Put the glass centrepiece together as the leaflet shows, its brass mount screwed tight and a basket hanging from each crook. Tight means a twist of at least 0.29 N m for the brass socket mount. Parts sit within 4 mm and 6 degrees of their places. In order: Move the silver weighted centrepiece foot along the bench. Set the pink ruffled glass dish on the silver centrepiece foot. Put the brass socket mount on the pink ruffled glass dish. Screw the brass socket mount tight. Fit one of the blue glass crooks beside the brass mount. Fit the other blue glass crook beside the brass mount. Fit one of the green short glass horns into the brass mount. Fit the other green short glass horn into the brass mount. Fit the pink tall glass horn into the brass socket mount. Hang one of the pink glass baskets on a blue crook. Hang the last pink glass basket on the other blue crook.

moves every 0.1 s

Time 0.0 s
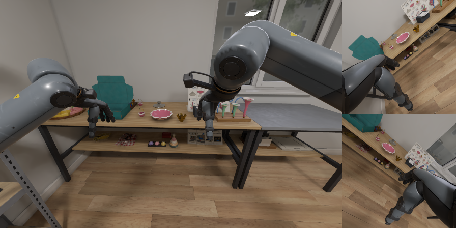C524 R529546336500600500507500600096t517487622i529606624m506607625r482607621e604530281 L433556352500600499493499400096t517513622i529394623m506393625r482393621e380560272 E504523

hold
R500499500 L500499500
R500496500e500496500 L500496500e500496500
R500491500e500491500 L500491500e500491500
R500487500e500487500 L500487500e500487500
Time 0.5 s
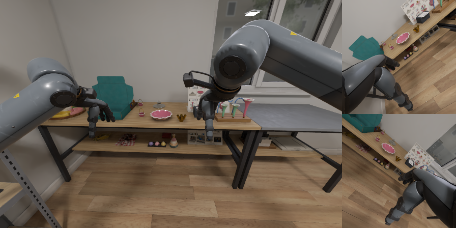C524 R529546336500600500507500600096t517487622i529606624m506607625r482607621e604530281 L433556352500600499493499400096t517513622i529394623m506393625r482393621e380560272 E504523

R500484499e500484500 L500484499e500484499
R500481499e500481500 L500480499e500481500
R500477500e500479500 L500476500e501478501
R500475500e499478500 L500475500e501478502
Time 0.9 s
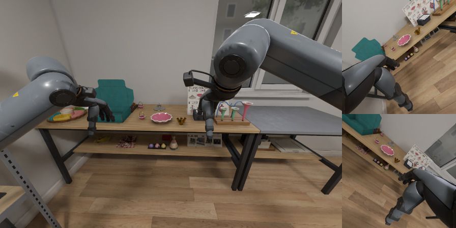C524 R529545336500600500507500600096t517487622i529606624m506607625r482607621e604530281 L433555352500600499493499400096t517513622i529394623m506393625r482393621e381559273 E504523

R500477500e499479500 L500478500e500480501
R500481500e500481500 L500481500e500481500
R500481500e500481500 L500481500e500481500
R500481500e501481500 L500481500e500481500
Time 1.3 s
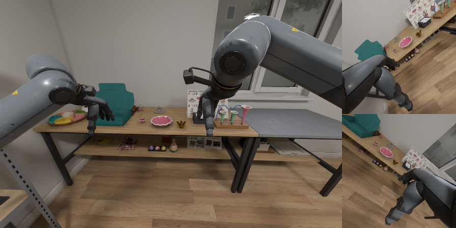C524 R529544336500600500507500600096t517487622i529606624m506607625r482607621e604529281 L432554352500600499493499400096t517513622i529394623m506393625r482393621e381559273 E504523

R500480499e501480500 L501480500e500480499
R500479499e500479500 L501479500e500479499
R501479500e500479500 L500478499e500479500
R500478500e500479500 L499478499e500479500
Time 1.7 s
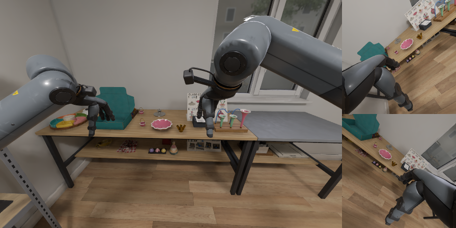C524 R529544336500600500507500600096t517487622i529606624m506607625r482607621e604530281 L433554352500600499493499400096t517513622i529394623m506393625r482393621e381559273 E504523

R500479500e500479500 L500480500e500479500
R500479500e500479500 L500479500e500479500
R500480500e500480500 L500480500e500479500
R500480500e500480500 L500480500e500480500
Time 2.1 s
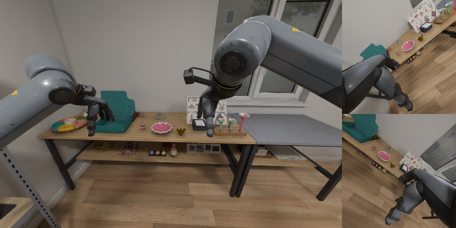C524 R529544336500600500507500600096t517487622i529606624m506607625r482607621e604530281 L433554352500600499493499400096t517513622i529394623m506393625r482393621e381559273 E504523

R500479500e500480500 L500479500e500480500
R500480500e500480500 L500480500e500480500
R500481499e501480500 L500481500e500480499
R500479499e500479500 L500479500e500479500
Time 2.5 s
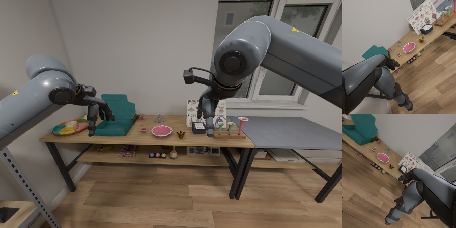C524 R529544336500600500507500600096t517487622i529606624m506607625r482607621e604530281 L432555352500600499493499400096t517513622i529394623m506393625r482393621e381559273 E504523

R500479500e500479500 L500479500e500479500
R500480500e500480500 L500480499e500480500
R500481500e500480500 L501481499e500481500
R500480500e500479500 L500479500e500479500
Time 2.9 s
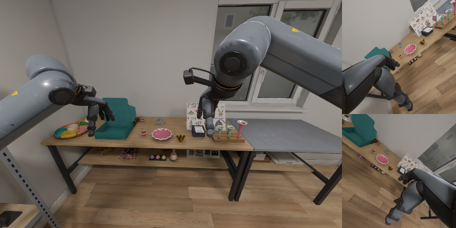C524 R529544336500600500507500600096t517487622i529606624m506607625r482607621e604530281 L433555352500600499493499400096t517513622i529394623m506393625r482393621e381559273 E504523

R500478500e500478500 L500478500e500478500
R501478500e500479500 L500478500e500478500
R500479500e500479500 L500479500e500479500
R500479500e500479500 L500479500e500479500
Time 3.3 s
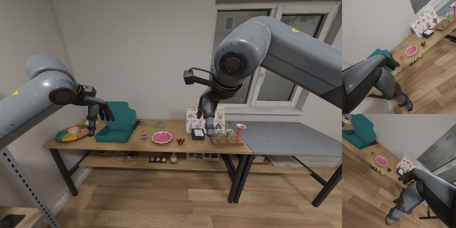C524 R529544336500600500507500600096t517487622i529606624m506607625r482607621e604530281 L432555352500600499493499400096t517513622i529394623m506393625r482393621e381559273 E504523

R500481499e501480500 L500481500e500480499
R500484499e502480499 L500484500e499481498
R500488500e501484499 L500488500e499485498
R500492500e500491500 L500492499e499491499
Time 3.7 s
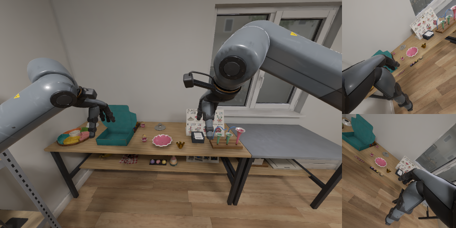C524 R529546336500600500507500600096t517487622i529606624m506607625r482607621e604530281 L433556352500600499493499400096t517513622i529394623m506393625r482393621e380560272 E504523

R500496500 L500496500
hold
hold
hold
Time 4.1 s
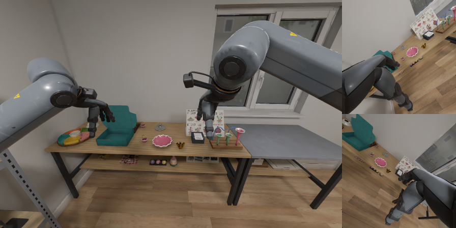C524 R529546336500600500507500600096t517487622i529606624m506607625r482607621e604530281 L433556352500600499493499400096t517513622i529394623m506393625r482393621e380560272 E504523

hold
B501500500
B506500503
B515500506
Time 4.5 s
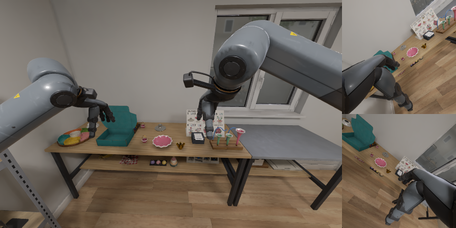C524 R529545336500600500507500600096t517487622i529606624m506607625r482607621e604530281 L433556352500600500493500400096t517513622i529394623m506393625r482393621e380560273 E504523

B524500510
B531500513
B539501517
B546501520
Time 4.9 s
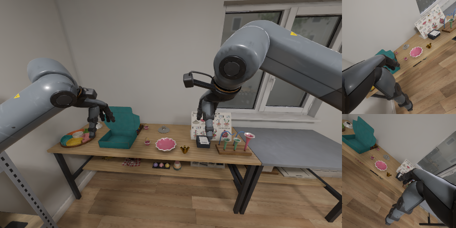C524 R529546336500600500507500600096t517487622i529606624m506607625r482607621e604530277 L433556352500600499493499400096t517513622i529394623m506393625r482393621e380560271 E504523

B553501521
R499500502 L499500501 B557501521
B561501524
B562502525
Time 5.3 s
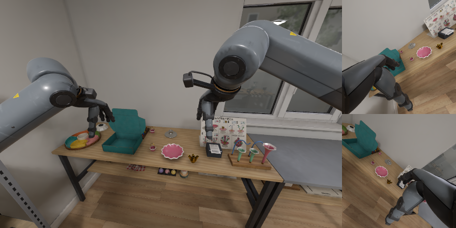C524 R528546336500600500507500600096t517487622i529606624m506607625r482607621e604530276 L432556352500600499493499400096t517513622i529394623m506393625r482393621e380560270 E504523

B565502526
B565502525
B565501524
B562501524
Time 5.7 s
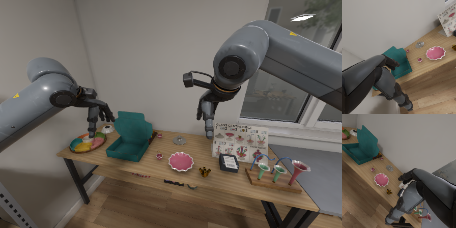C524 R529546336500600500507500600096t517487622i529606624m506607625r482607621e604530276 L432556352500600499493499400096t517513622i529394623m506393625r482393621e381560270 E504523

B559502524
B555501523
B550501519
B545501516
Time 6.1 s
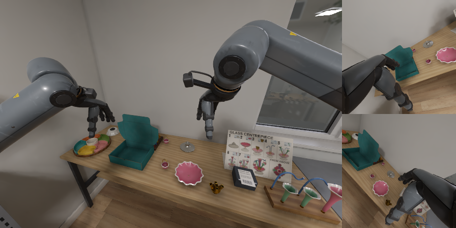C524 R529546336500600500507500600096t517487622i529606623m506607625r482607621e604530277 L432556352500600499493499400096t517513622i529394623m506393625r482393621e381560270 E504523

R501499498 B537501515
B530501511
B521500507
B513500504
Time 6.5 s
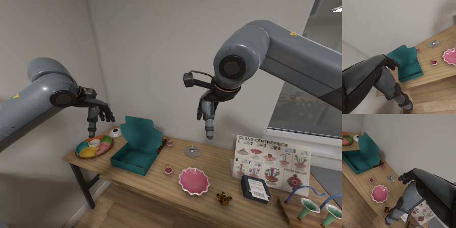C524 R529546336500600499507501600096t517487622i529606623m506607625r482607621e604530279 L432556352500600499493499400096t517513622i529394623m506393625r482393621e380560271 E504523

hold
B505500499
B512500496
B521500492
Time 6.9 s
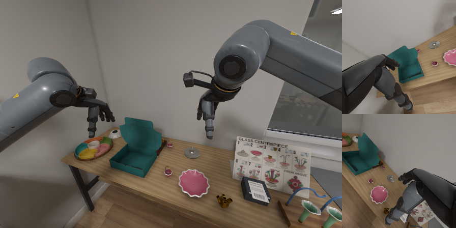C523 R529545336500600500507500600096t517487622i529606623m506607625r482607621e604530282 L433555352500600500493500400096t517513622i529394623m506393625r482393621e380560273 E504523

B530500487
B538500483
B545499480
B550499479
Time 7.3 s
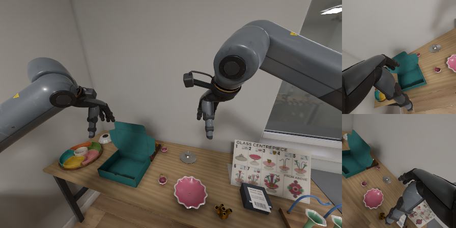C524 R529546336500600500507500600096t517487622i529606623m506607625r482607621e604530279 L433556352500600499493499400096t517513622i529394623m506393625r482393621e380560268 E504523

R502500500 L502500501 B555499478
R501500499 B560499478
B562499475
B565499475
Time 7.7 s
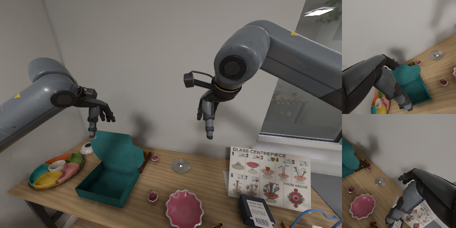C524 R529546336500600500507500600096t517487622i529606623m506607625r482607621e604530278 L433556352500600499493499400096t517513622i529394623m506393625r482393621e380560268 E504523

B566498474
B565498474
B563498475
B560499478
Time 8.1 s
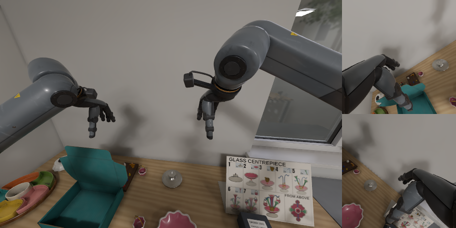C524 R529546336500600500507500600096t517487622i529606623m506607625r482607621e603530278 L433556352500600499493499400096t517513622i529394623m506393625r482393621e380560268 E504523

B557499479
B552499480
B545499481
L500499497 B539499485
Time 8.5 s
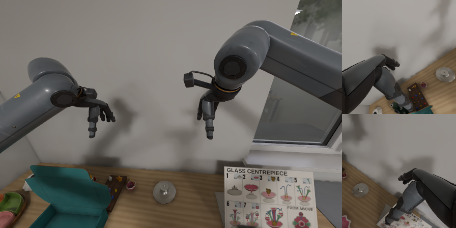C524 R529546336500600499507501600096t517487622i529606623m506607625r482607621e604530278 L433557352500600499493499400096t517513622i529394623m506393625r482393621e380560269 E504523

B532499488
B525499492
B517500495
B508500499
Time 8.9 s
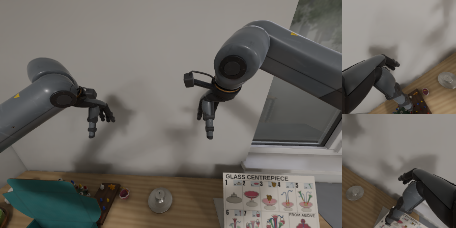C524 R529546336500600499507501600096t517487622i529606623m506607625r482607621e604530279 L432556352500600499493499400096t517513622i529394623m506393625r482393621e380560271 E504523

hold
hold
hold
hold
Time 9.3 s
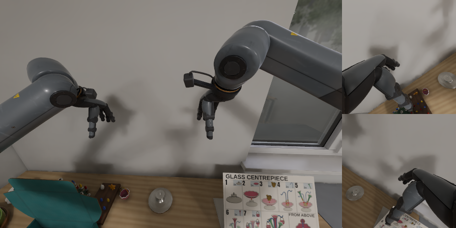C524 R529545336500600500507500600096t517487622i529606623m506607625r482607621e604530281 L433556352500600499493499400096t517513622i529394623m506393625r482393621e380560273 E504523

hold
hold
hold
hold
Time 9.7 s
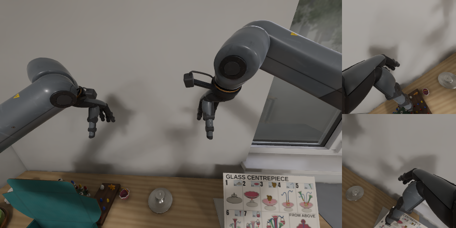C524 R529546336500600500507500600096t517487622i529606623m506607625r482607621e604530280 L433556352500600499493499400096t517513622i529394623m506393625r482393621e380560272 E504523

hold
E488508
E462525
E428547
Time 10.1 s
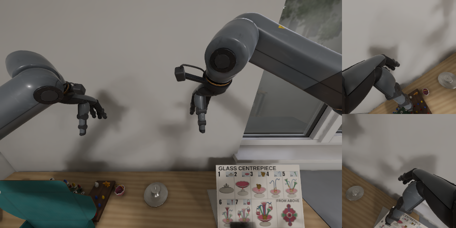C527 R519544338500600500498500600096t517487622i529606623m506607625r482607621e599529290 L422555346500600499502499400096t517513622i529394623m506393625r482393621e377558262 E499527

E400565
E388573
E394569
E419553
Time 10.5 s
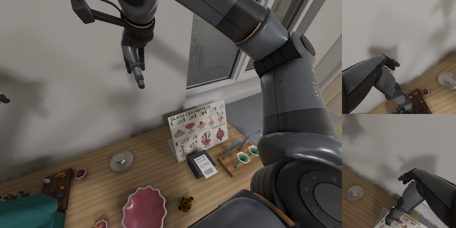C544 R469538338500600500454500589096t517487622i529606623m506607625r482607621e562523330 L378549301500600499546499411096t517513622i529394623m506393625r482393621e374552207 E473544

hold
hold
hold
hold
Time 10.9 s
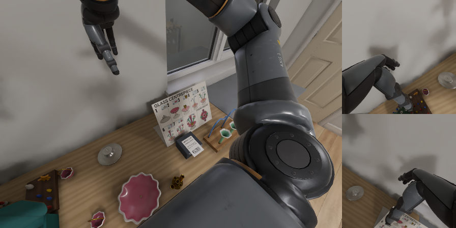C548 R457537334500600500444500583096t517487622i529606623m506607625r482607621e550521337 L371547288500600499556499417096t517513622i529394623m506393625r482393621e378551193 E466548

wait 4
Lr500505501
Lr502527499
Lr505559479
Lr504559453
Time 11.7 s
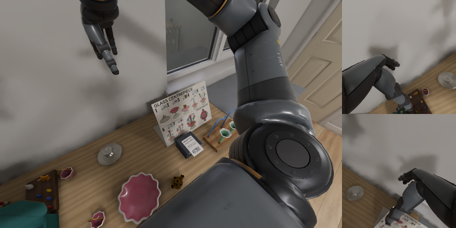C548 R457537334500600500444500583096t517487622i529606623m506607625r482607621e550521337 L371547288500600499556499417096t517513622i529394623m506393625r485423619e378551193 E466548

Lr502537449
hold
hold
Lr500500496
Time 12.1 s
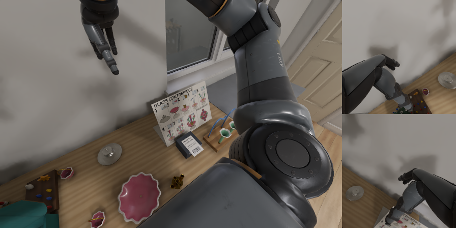C548 R457537334500600500444500583096t517487622i529606623m506607625r482607621e550521337 L371547288500600499556499417096t517513622i529394623m506393625r487460569e378551193 E466548

L502504502t500496501i500504501m500504500
L505513506t500490502i499509501m500510500
L510525511t500489501m500512500
L515538517500502500500i499505500m500505500
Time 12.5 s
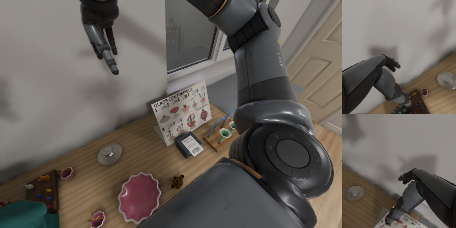C548 R457537334500600500444500583096t517487622i529606623m506607625r482607621e550521337 L373553291500600499556499417086t517504624i528402625m506402625r487460567e378553194 E466548

L518548522500503500500t500495500i500505500m500505500
L520552524501503500500t500494501m500504500r500500499
L520554524501504500500t500499500i500501500m500501500
L520554523501506500500i500501500m500501500
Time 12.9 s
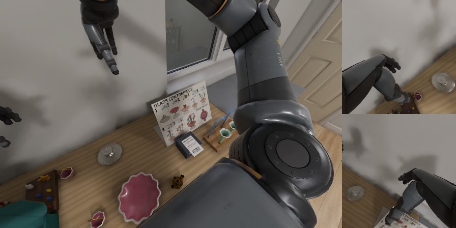C548 R457537334500600500444500583096t517487622i529606623m506607625r482607621e550521337 L381576301500600499552499414075t517498624i528407625m506407625r487460566e378563197 E466548

L520554522502507500500
L520555522502508501500
L519554522502509501500r500500501
L519555522501510500500
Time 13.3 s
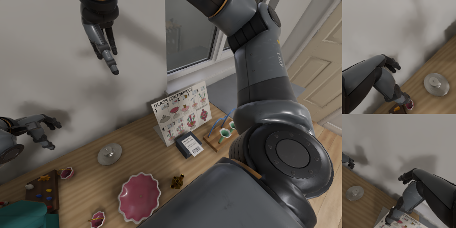C548 R457537334500600500444500583096t517487622i529606623m506607625r482607621e550521337 L390600311499600501541502409077t517500623i528407625m506407625r487460566e381575201 E466548

L519555522502511500500
L518555521502511501500
L517557521502512501500
L516556520503513500500
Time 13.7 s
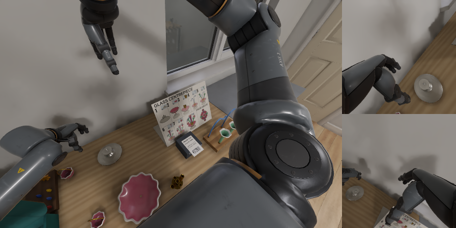C548 R457537334500600500444500583096t517487622i529606623m506607625r482607621e550521337 L398624320499600503524504403077t517500623i528407625m506407625r487460567e386586207 E466548

L515556518503512500500
L513556516502511500500e512518511
L509549512502509500500e510514510
L503537506
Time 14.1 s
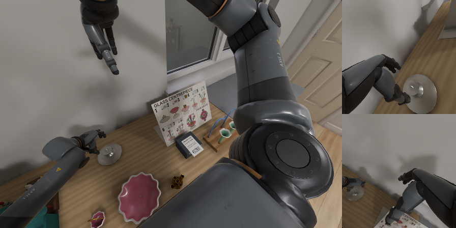C548 R457537334500600500444500583096t517487622i529606623m506607625r482607621e550521337 L404648327500600506507506400077t517500623i528407625m506407625r487460567e391594211 E466548

L500524501
L499510500500500500500
hold
hold
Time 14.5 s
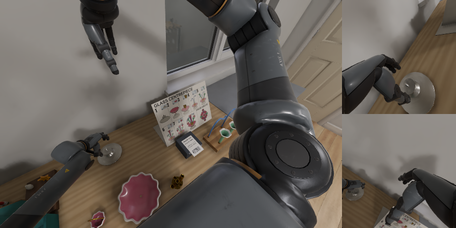C548 R457537334500600500444500583096t517487622i529606623m506607625r482607621e550521337 L404654328500600507506506400077t517500623i528407625m506407625r487460567e393597212 E466548

hold
hold
L499510499
L499519498501500501500
L500523499
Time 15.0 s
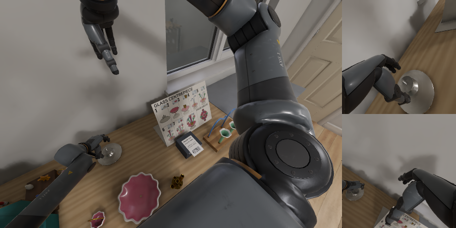C548 R457537334500600500444500583096t517487622i529606623m506607625r482607621e550521337 L404660327499600507506507400077t517500623i528407625m506407625r487460567e394598212 E466548

L499522500
L500521500
L501519500
L500511500
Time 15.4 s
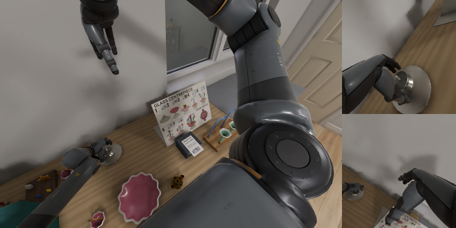C548 R457537334500600500444500583096t517487622i529606623m506607625r482607621e550521337 L404669327499600507506507400077t517500623i528407625m506407625r487460567e397602212 E466548

L500503500
L500500500500500500500
Lt500496500i500503500m500503500
Lt500494500i500505500m500505500
Lt500494500i500505500m500505500
Lt500494500i500505500m500505500
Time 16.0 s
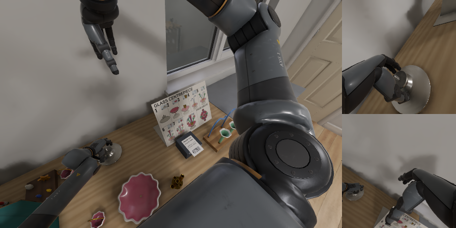C548 R457537334500600500444500583096t517487622i529606623m506607625r482607621e550521337 L404669327499600507506507400068t517495623i527411625m506411625r487460567e397602213 E466548

Lt500494500i500505500m500505500
Lt500495500i500505500m500505500
Lt500495500i500505500m500505500
Lt500496500i500505500m500505500
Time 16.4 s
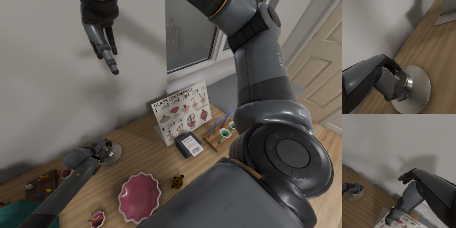C548 R457537334500600500444500583096t517487622i529606623m506607625r482607621e550521337 L404669327499600507506507400056t517489623i527417625m506417625r487460567e397602213 E466548

Lt500496500i500505500m500505500
Lt500496500i500505500m500505500
Lt500496500i500505500m500505500
Lt500496500i500505500m500505500
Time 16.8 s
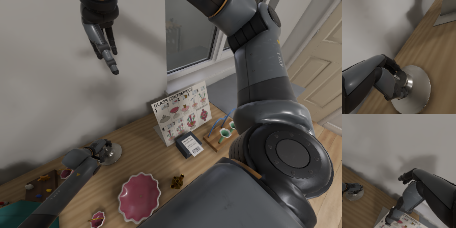C548 R457537334500600500444500583096t517487622i529606623m506607625r482607621e550521337 L404669327499600507506507400045t517485623i526423625m506423625r487460567e397602213 E466548

Lt500496500i500502500m500505500
Lt500501500i500499500m500505500
Li500499500m500505500
Lt500487498i499507499m500505498r500500498
Lt502472494i499515498m500512496r500500497
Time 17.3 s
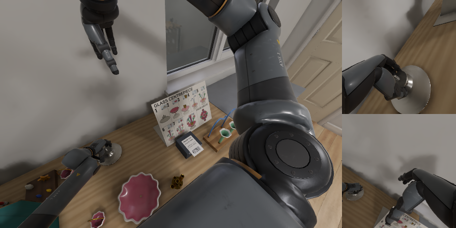C548 R457537334500600500444500583096t517487622i529606623m506607625r482607621e550521337 L404669327499600507506507400041t517484623i526424625m506428625r487460567e397602213 E466548

Lt503462488i498520495m500517493
L500497500t503465489r500500497
L500491501t503465489i498520495m500519493r500500497
L500484501r500500497
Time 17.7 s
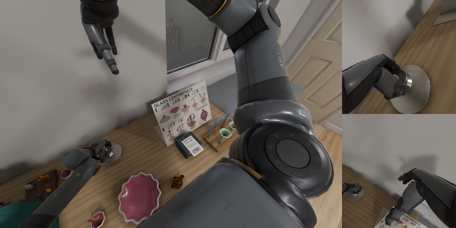C549 R457537334500600500444500583096t517487622i529606623m506607625r482607621e550521336 L404669327499600507506507400035t516479623i526426624m506429624r487460563e398602212 E466548

L500478501t504466489r500500497
L502479500m500518493r500500497
L502481499
Lr500499497
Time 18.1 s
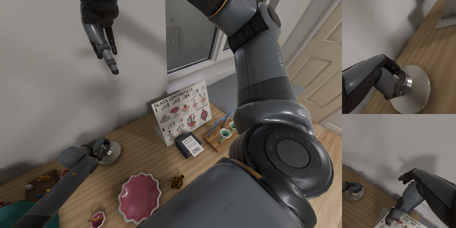C549 R457537334500600500444500583096t517487622i529606623m506607625r482607621e550521336 L404663327499600507506507400035t516479623i526426624m506429625r487460559e396600211 E466548

hold
hold
L505488498500503500500t505466489r500499499
L512480495500506500500
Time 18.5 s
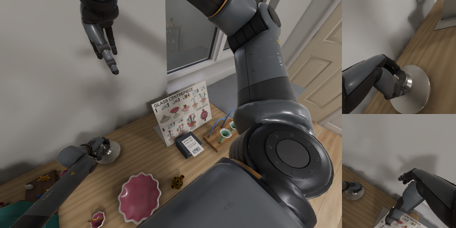C549 R457537334500600500444500583096t517487622i529606623m506607625r482607621e551521336 L405661327499600507505507400035t516479623i526426624m506429625r487459557e395599211 E466548

L525478489500512499500
L538484483500519499500e487483494
L548492480500525499500e488483497
L551500478500527499500e491486501
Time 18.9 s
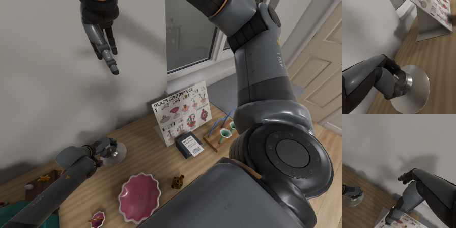C548 R457537334500600500444500583096t517487622i529606623m506607625r482607621e550521337 L420656321502600507478507403035t517479623i526426624m506430624r487458557e390594209 E466548

L543509480499523499500e495492504
L531514487499516499500e498498506
L517516493500509499500e501502506
L507513497500504499500e503504504
